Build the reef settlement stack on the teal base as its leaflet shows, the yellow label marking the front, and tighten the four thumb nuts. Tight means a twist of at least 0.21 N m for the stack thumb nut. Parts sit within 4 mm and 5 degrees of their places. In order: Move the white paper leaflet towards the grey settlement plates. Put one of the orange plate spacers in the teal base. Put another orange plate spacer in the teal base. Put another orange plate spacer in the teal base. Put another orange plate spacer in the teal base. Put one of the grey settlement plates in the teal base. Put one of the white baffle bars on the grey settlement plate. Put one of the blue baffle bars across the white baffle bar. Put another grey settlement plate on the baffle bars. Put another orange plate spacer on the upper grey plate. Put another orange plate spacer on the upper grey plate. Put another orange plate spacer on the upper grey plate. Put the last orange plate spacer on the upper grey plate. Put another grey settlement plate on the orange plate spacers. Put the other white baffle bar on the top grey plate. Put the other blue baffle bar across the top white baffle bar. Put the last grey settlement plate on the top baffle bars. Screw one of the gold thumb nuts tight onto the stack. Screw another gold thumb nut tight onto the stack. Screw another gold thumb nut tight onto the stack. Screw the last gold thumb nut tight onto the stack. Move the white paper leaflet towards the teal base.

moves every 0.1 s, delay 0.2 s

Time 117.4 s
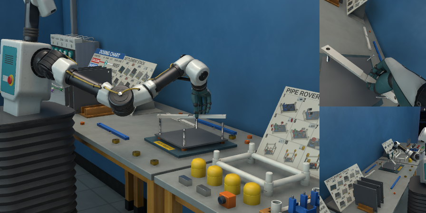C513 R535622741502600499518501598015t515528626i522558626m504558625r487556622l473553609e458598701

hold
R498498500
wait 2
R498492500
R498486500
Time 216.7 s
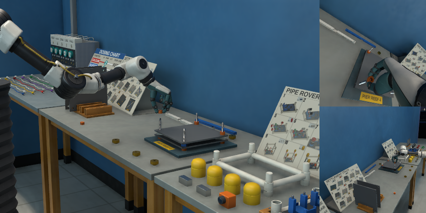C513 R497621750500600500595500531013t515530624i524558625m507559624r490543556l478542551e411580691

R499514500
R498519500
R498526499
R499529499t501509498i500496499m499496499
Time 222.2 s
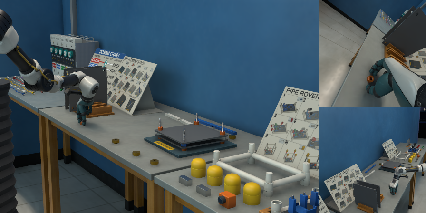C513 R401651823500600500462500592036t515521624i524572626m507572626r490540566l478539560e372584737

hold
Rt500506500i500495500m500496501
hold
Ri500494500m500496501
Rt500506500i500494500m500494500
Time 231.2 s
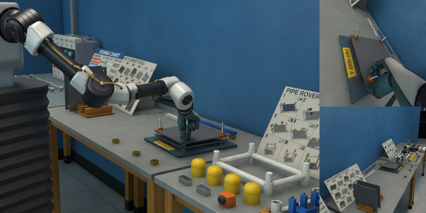C513 R521638709500600500530500595035t515520624i524571625m506570626r490540562l478540555e441580658

R499468500r500500502l501499503
R499462500t500501500
R498464500r500500501
R498470500r500500501l500500501
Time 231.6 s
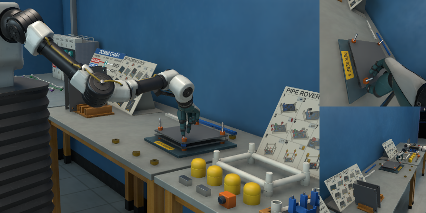C513 R521629709500600500530500595032t515523624i524570625m506570626r490540565l479539558e442578654

R498481500
R499490500
R499497500
hold
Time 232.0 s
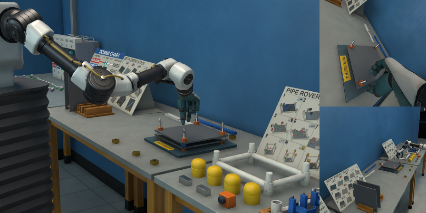C513 R520619709500600500530500595031t515524624i524570625m506570626r490540566l478539560e444575650

hold
Ri500501500
Rt500494501i500508502m500504500r500499502
Rt500482502i499517502m500515502r500498518l502497509
Rt500472500i498528500m499521502r498519546l500506533
Rt500472498i497527497m498525501r495555552l496535547
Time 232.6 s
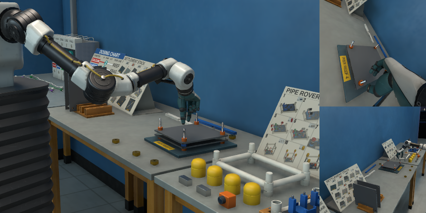C513 R521619709500600500530500595034t515523625i524572626m506571626r490540567l478539560e444575650

Rt500480497m498521499r498562535l490563533
Rm499515498r500548509l492555511
Rr501518498l498530496
Rr500509498l501510496
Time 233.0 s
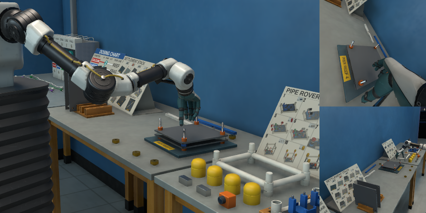C513 R521619709500600500530500595096t515489624i521605624m504601627r487593624l473583609e444575651

Rm500501499l501505497 B501501502
Rr500503500l500504498 B506508511
Rl500503498 B513519524
B520530538
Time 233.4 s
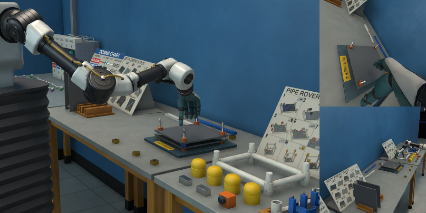C513 R520619710500600500529500596096t515488623i521605624m504606625r487607621l472602603e444575653

B526539550
B531547560
B534552566
B534554569
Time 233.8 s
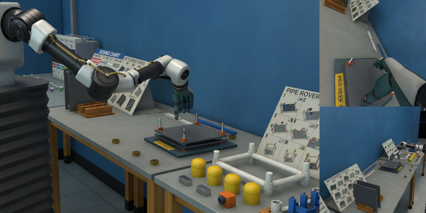C513 R513619748500600500518500598096t515488623i521605624m504606625r487607622l473601604e443575686

B533553567
B531549563
B528543555
B523534544
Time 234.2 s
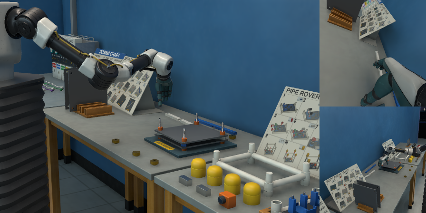C513 R490619807500600500497500600096t515488623i521605624m504606625r487607622l473601604e435575730

B516524532
B509514518
hold
hold
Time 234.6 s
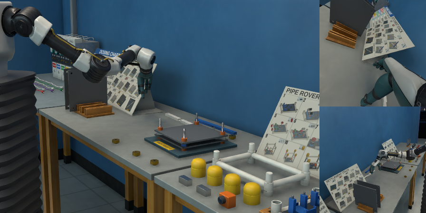C513 R471619839500600500485500599096t515488623i521606624m504606625r487607622l473601604e428574752

hold
hold
hold
hold
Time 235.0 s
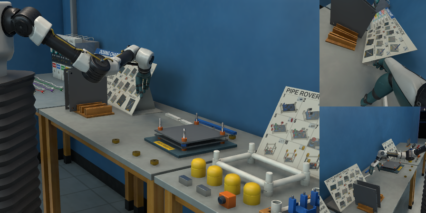C513 R472619838500600500485500599096t515488623i521606624m504606625r487607622l473601604e428574752

hold
hold
hold
hold
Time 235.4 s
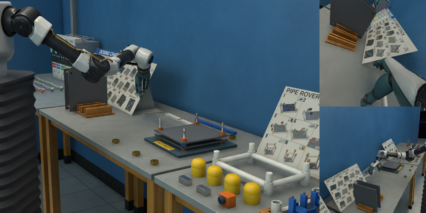C513 R471619839500600500485500599096t515488623i521606624m504606625r487607622l473601604e428575753

hold
hold
hold
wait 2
R488491510500497500500t500511501i500492501m500494500r500494500l499494503
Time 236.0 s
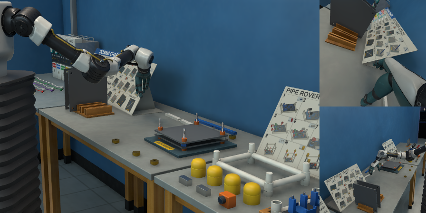C513 R471619839500600500485500599096t515488623i521606624m504606625r487607622l473601604e428575753

R476483522500495501500t500517501i500484501m500488500r500488500l500489505
R463474533500492501500t500515501m500488500r500488500l500488504
R457469538500491500500t500513500i500488500m500488500r500488500l500488502
R454467541501490500500t500514500i500488500m500488500r500488500l500487500
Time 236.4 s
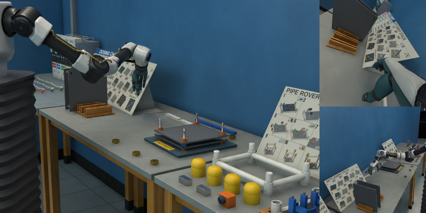C513 R463614846499600500479500598076t515503624i521591625m504596625r487596622l473590609e425577759

R453467541500491500500t500513500i500488500m500488500r500488500l500489500
R452467540500491500500t500512500i500488500m500488500r500488500l500489500
R452467538501492500500t500510500i500488500m500488500r500488500l500489500
R452467536502492501500t500509500i500488500m500488500r500488500l500495500
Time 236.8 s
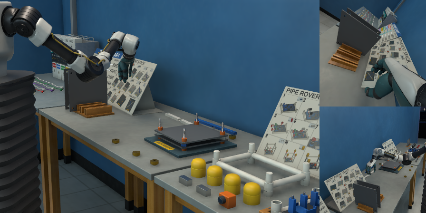C513 R445601863499600500466499594047t515517624i521577625m504581625r487582622l473575609e415578778

R450467536502492500500t500509500i500495500m500488500r500488500l500496500
R449469535502493500500t500502500i500495500m500495500r500495500l500498500
R447473534502493500500t500503500m500495500r500495500
R445483534500493499500m500499500
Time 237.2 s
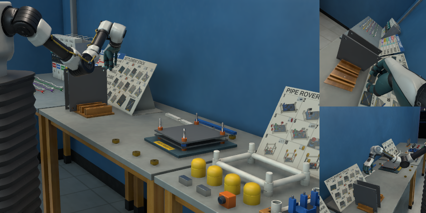C513 R425589879498600503456497590025t515527624i521567625m504567625r487568622l472568609e403575795

R444493533499493499500t501507498i500496499m500498499
R449504528498494499500t500502500i500499500m500499500
R461509521498496498500t500505499i500497499m500498500
R477508511t500499500i500501500m499500500
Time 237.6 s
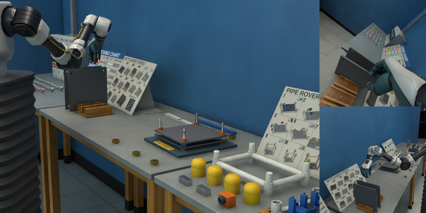C513 R403586892499600501448498585018t515531623i521563625m504565625r487565622l472567609e386570808

R491501503500499500500t500498500m500499500
Rt500497501i500502501
R500498498500500500500
R499499499
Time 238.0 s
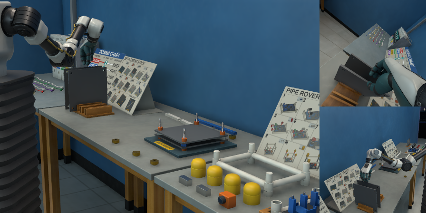C513 R398588895500600500446500584019t515530624i521564625m504564625r487565622l472567609e382569810

hold
R498506500
R499518499
R499529499
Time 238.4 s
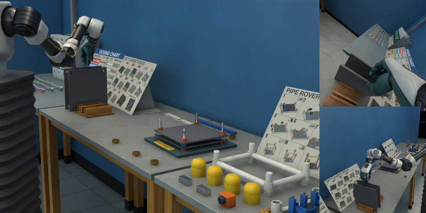C513 R398589895500600500446500584020t515529624i521564626m504564625r487565622l472567609e382570810

R500533499
R499535499
R499534499
R498530499
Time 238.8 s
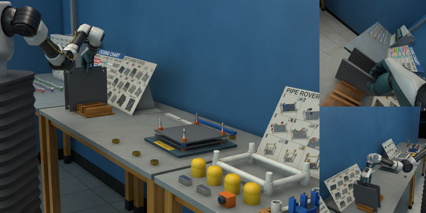C513 R398602895500600500446500584020t515529624i521564626m504564625r487565622l472567609e381574807

R499524499
R499515499
R499506499
hold
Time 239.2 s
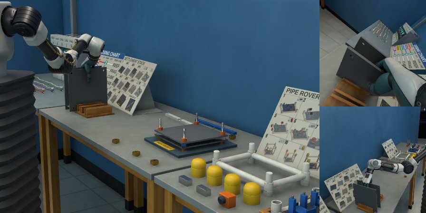C513 R398613895500600500446500584020t515529624i521564626m504564625r487565622l472567609e381577805

hold
Rt500505500i500494500m500495500r500495500l500495500
hold
Rt500505500i500493500m500495500r500495500l500495500
Rt500505500i500493500m500495500r500495500l500495500
